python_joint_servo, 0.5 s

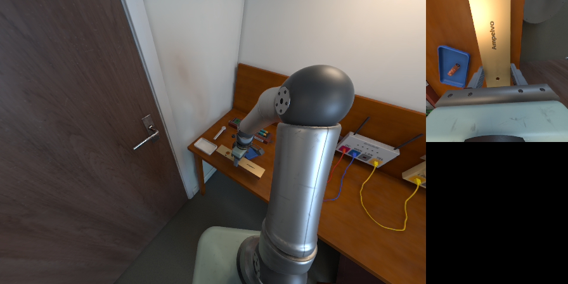R joints -7 24 2 122 -1 34 -48, 455 65 832, 0 0 -100, -85 53 0, 56. Torso joints 449. Camera 10 158 1459, 66 7 -75, 10 -99 0
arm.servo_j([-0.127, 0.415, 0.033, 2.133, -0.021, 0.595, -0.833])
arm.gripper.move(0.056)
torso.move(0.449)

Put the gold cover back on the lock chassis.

arm.servo_j([-0.085, 0.476, 0.001, 1.842, 0.002, 0.828, -0.922])
arm.gripper.move(0.045)
